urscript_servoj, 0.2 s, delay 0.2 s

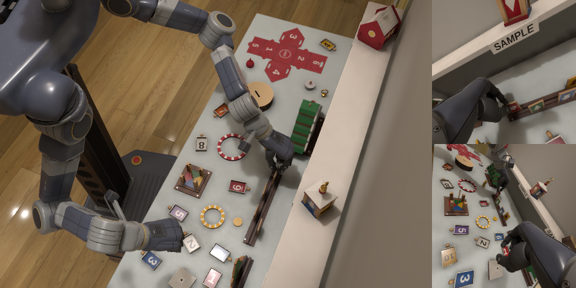R joints 107 33 -65 116 67 -100 -43, 330 -359 155, 0 0 -100, 84 54 0, 7, tips 15 31 124, 15 62 125, 6 44 75, -10 40 66, -22 39 59. L joints 10 58 -81 73 27 -61 68, 572 -60 72, 0 -18 -98, -100 7 -2, 0, tips 15 -40 125, 17 -55 126, 6 -44 71, -10 -40 63, -21 -39 57. Torso joints 593. Base. Camera 566 -665 1208, -14 49 -86, 98 21 -4
servoj([1.8678, 0.5780, -1.1396, 2.0303, 1.1750, -1.7480, -0.7509]) # right
rq_move(236) # right
set_thumb([0.015, 0.031, 0.124]) # right
set_index([0.015, 0.062, 0.125]) # right
set_middle([0.006, 0.044, 0.075]) # right
set_ring([-0.010, 0.040, 0.066]) # right
set_little([-0.022, 0.039, 0.059]) # right
servoj([0.1679, 1.0103, -1.4143, 1.2654, 0.4677, -1.0656, 1.1935]) # left
rq_move(255) # left
set_thumb([0.015, -0.040, 0.125]) # left
set_index([0.017, -0.055, 0.126]) # left
set_middle([0.006, -0.044, 0.071]) # left
set_ring([-0.010, -0.040, 0.063]) # left
set_little([-0.021, -0.039, 0.057]) # left
set_torso([0.593])
set_base([0.000, 0.000, 0.0000])

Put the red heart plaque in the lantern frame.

servoj([1.8711, 0.5746, -1.1424, 2.0301, 1.1723, -1.7476, -0.7543]) # right
rq_move(235) # right
set_thumb([0.015, 0.030, 0.124]) # right
set_index([0.015, 0.063, 0.126]) # right
set_little([-0.021, 0.039, 0.059]) # right
servoj([0.2182, 1.0745, -1.3910, 1.4610, 0.5179, -1.2399, 1.2175]) # left
rq_move(254) # left
set_thumb([0.015, -0.042, 0.125]) # left
set_index([0.016, -0.053, 0.125]) # left
set_torso([0.594])
